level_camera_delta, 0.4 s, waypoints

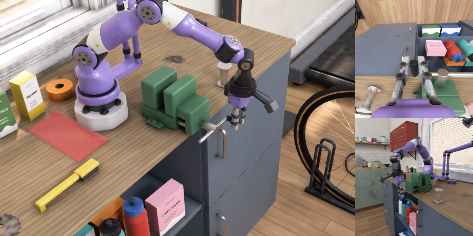R 115 794 989, -6 99 12, -63 5 -77, 15. Camera 1697, -4 61 79, 100 6 0

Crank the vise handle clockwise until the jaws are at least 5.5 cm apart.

R498488498499500496494
